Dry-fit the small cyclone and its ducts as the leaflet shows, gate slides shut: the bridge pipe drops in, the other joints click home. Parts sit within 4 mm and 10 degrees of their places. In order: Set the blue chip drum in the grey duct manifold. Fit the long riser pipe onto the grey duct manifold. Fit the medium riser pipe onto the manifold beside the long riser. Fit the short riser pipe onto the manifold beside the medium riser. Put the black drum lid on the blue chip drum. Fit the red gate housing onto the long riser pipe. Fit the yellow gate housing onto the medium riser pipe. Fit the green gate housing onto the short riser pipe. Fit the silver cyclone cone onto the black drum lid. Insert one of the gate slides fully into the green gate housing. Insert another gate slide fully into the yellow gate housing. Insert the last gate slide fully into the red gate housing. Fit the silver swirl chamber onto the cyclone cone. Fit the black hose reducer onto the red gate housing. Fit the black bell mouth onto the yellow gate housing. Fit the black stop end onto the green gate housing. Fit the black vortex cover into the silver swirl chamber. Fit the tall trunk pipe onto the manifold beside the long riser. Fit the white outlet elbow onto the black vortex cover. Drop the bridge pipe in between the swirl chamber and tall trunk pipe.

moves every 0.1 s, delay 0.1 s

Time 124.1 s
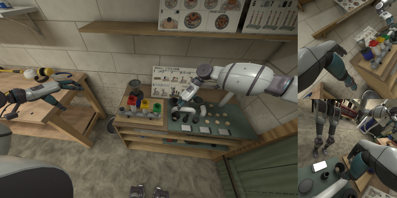C549 R562640353499600501418500443036t522519653i522597655m508554593e647555287 L391604343525591534447542427119t521514652i530370654m506370654e361623210

R537519482499481498500e506504492
R537519482500480498500e506503492
R537520482500480499500e506503491
R538518482499481499500e505502490
R538518482499481499500e505502491
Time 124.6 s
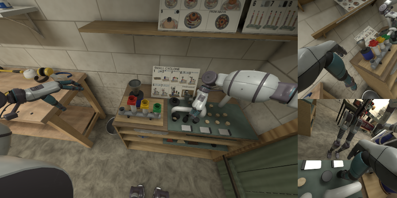C549 R581649343499600501442500419036t522519653i522597655m508554593e651557282 L391604343525591534447542427119t521514652i530370654m506370654e361623210

R537519481499480498500e506502491
R537519482500481498500e506502490
R537519482500481499500e506501489
R536520483500482499500
R532524483499483499500
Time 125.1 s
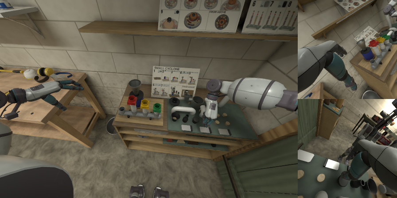C549 R600659335499600501473500404036t522519653i522597655m508554593e654558276 L391604343525591534447542427119t521514652i530370654m506370654e361624211

R521525489499489498500
R510523495500494498500
R503514499
hold
R500500500
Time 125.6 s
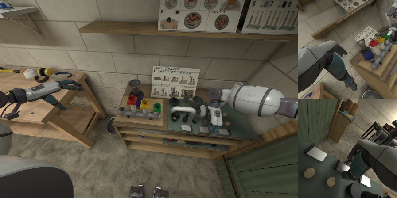C549 R610670330500600500490500401036t522519653i522597655m508554593e655561274 L391605343524591534447542427119t521514652i530370654m506370654e361624210

R500500500500500500500
R501502500
R508506498
R514512495500501500500
R516518494e502503496
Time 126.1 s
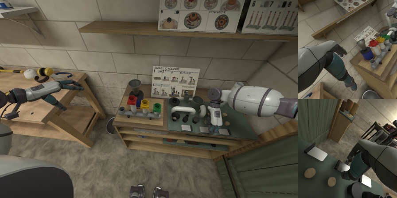C549 R611671330500600500490500401036t522519653i522597655m508554593e655562274 L391605343525591534447542427119t521514652i530370654m506370654e361624211

R513521496
R508520498
R503515499
R500508500
hold
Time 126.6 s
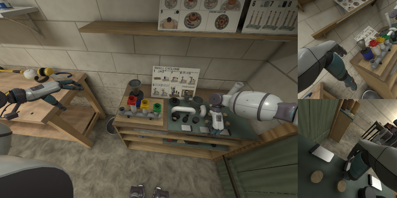C549 R616680328500600500489500401036t522519653i522597655m508554593e655564273 L391604343524591534447542427119t521514652i530370654m506370654e360623210

hold
Rt500502500i500498500
Rt500506500i500495500
Rt500509500i501492500
Rt500512500i501490500
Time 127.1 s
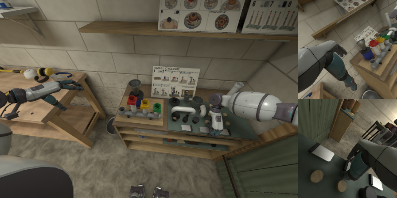C549 R616681328500600500489500401034t522520653i522595655m508554593e655565273 L391604343525591534447542427119t521514652i530370654m506370654e361623211

Rt500501500i500499500
Rt500506499i500494499m500500498
Rt500512497i501488497m500499496
Rt501517497i502484497
Rt501516497m500500496
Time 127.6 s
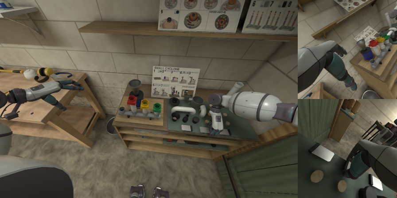C549 R616681328500600500489500401023t521527653i522587654m508554590e655565273 L391604343525591534447542427119t521514652i530370654m506370654e361623211

Rt501517497i502485497m500500496
Rm500500496
Rm500500496
Rm500500496
R500499500
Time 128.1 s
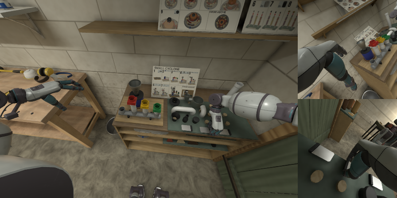C549 R616681328500600500489500401023t521527653i522587654m509554584e655565273 L391604343525591534447542427119t521514652i530370654m506370654e361623211

R500492500m500500496
R499483500500501500500
R495472501500502500500
R489466500500505500500m500502499e506485495
R476468500500511500500e504487497
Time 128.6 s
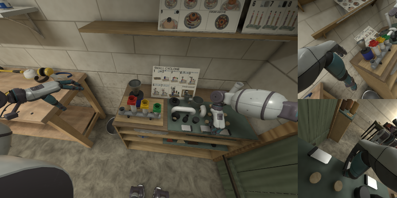C549 R615672328500600501487501401023t521527653i522587654m509554579e656562271 L391604343525591534447542427119t521514652i530370654m506370654e360623211

R463473499499516500500e501493500
R457478500499518501500e499497502
R456481500500519501500e499498502
R455483499500519501500e500498502
R455482499500519501500e499498502
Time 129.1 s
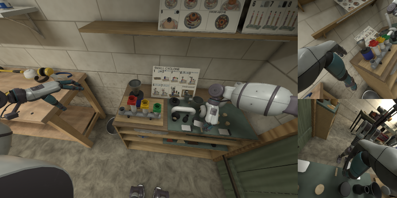C549 R596660327501600501459501409023t521527653i522587654m509556579e657558271 L391605343525591534447542427119t521514652i530370654m506370654e361624210

R455481500500519501500e499498502
R455481500500520501500e499498501
R455484499500520502500e499499502
R455482500500519502500e500498502
R456481499500519502500e499498503
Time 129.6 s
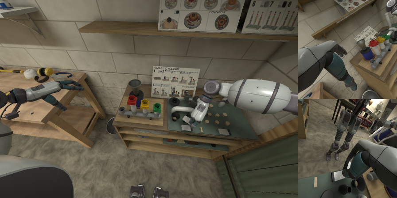C549 R572650327501600500430501429023t521527653i522587654m509556579e657557273 L391605343525591534447542427119t521514652i530370654m506370654e361624211

R455482499500519501500e498498504
R455482500500520501500e498497505
R455482500501520502500e497496506
R455482499501519502500e496496508
R455481499501519501500e494495510
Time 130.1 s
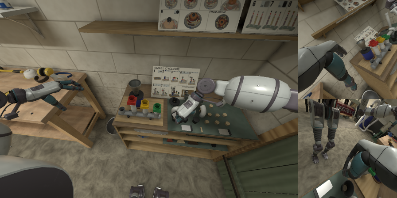C549 R549641326501600500410501457023t521527653i522587654m509556579e655555276 L391604343525591534447542427119t521514652i530370654m506370654e361623210

R455484500500519501500e492495513
R455488500500519502500e491496515
R455496500501519502500e488498519
R455504499501519501500
R457512499501519501500
